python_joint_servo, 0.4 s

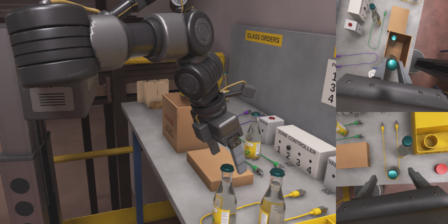R joints 133 73 -127 120 -68 3 -64, 475 -448 188, 35 12 -93, 34 -94 0, 86. L joints 125 33 -96 115 -64 27 -75, 473 109 324, 10 -37 -92, -98 -20 -3, 30. Torso joints 750. Base. Camera 286 -1029 504, 9 94 -33, 99 -10 0
right.servo_j([2.326, 1.276, -2.223, 2.093, -1.190, 0.049, -1.118])
right.gripper.move(0.086)
left.servo_j([2.173, 0.567, -1.678, 2.009, -1.124, 0.467, -1.314])
left.gripper.move(0.030)
torso.move(0.750)
base.move(0.000, 0.000, 0.000)

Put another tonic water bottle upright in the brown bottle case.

right.servo_j([2.247, 1.289, -2.209, 2.093, -1.150, 0.001, -1.133])
right.gripper.move(0.046)
left.servo_j([2.010, 0.589, -1.764, 2.095, -1.040, 0.250, -1.334])
left.gripper.move(0.000)
